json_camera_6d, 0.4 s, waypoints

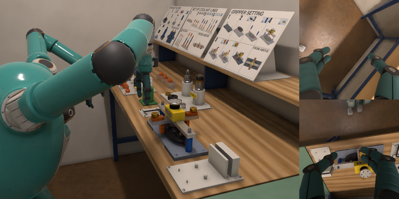R -17 -11 912, 2 93 36, -20 -35 91, 57, tips 0 -38 146, 12 36 147, -12 37 147. L -316 3 1605, 10 76 64, 53 -59 61, 94, tips 0 56 146, 12 -54 147, -12 -55 147. Base. Camera 1417, -1 -94 -35
{"right": {"position": [-0.017, -0.011, 0.912], "rotation": [-0.979, 0.087, -0.183, -0.202, -0.350, 0.915], "gripper": 0.057, "thumb": [0.000, -0.038, 0.146], "index": [0.012, 0.036, 0.147], "middle": [-0.012, 0.037, 0.147]}, "left": {"position": [-0.316, 0.003, 1.605], "rotation": [-0.845, -0.280, 0.455, 0.526, -0.589, 0.614], "gripper": 0.094, "thumb": [0.000, 0.056, 0.146], "index": [0.012, -0.054, 0.147], "middle": [-0.012, -0.055, 0.147]}, "base": [0.000, 0.000, 0.000]}

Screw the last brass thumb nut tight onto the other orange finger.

{"right": {"position": [-0.029, -0.020, 0.886], "rotation": [-0.979, 0.082, -0.186, -0.203, -0.346, 0.916], "gripper": 0.059, "thumb": [0.000, -0.039, 0.146], "index": [0.012, 0.038, 0.147], "middle": [-0.012, 0.038, 0.147]}, "left": {"position": [-0.316, 0.003, 1.605], "rotation": [-0.845, -0.281, 0.455, 0.526, -0.589, 0.614], "gripper": 0.094, "thumb": [0.000, 0.057, 0.146], "index": [0.012, -0.054, 0.147], "middle": [-0.012, -0.055, 0.147]}, "base": [0.000, 0.000, 0.000]}
